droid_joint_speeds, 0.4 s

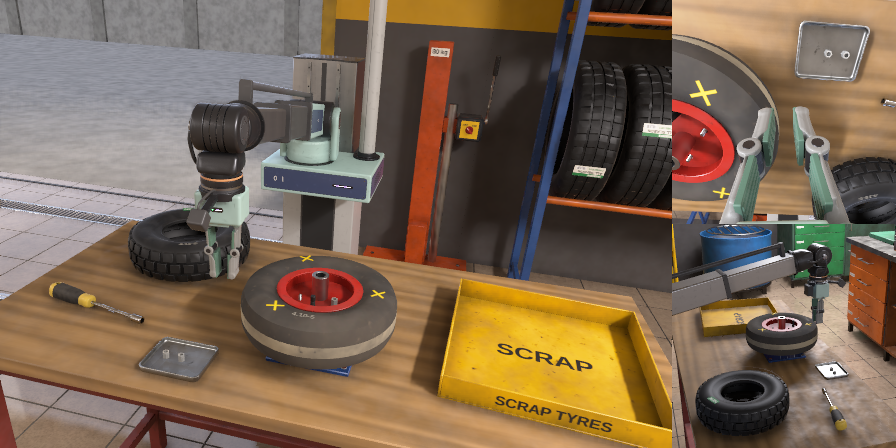R joints -7 100 215 215 0 -100 0, 921 101 184, 0 0 -100, 11 -99 0, 16. Torso joints 566. Base. Camera 1614 427 586, -90 -19 -39, -23 97 5

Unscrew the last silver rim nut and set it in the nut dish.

[-0.27, 0.01, -0.021, -0.021, 0.02, -0.02, 2.32, 0.83, 0.000, 0.000, 0.000, 0.000]
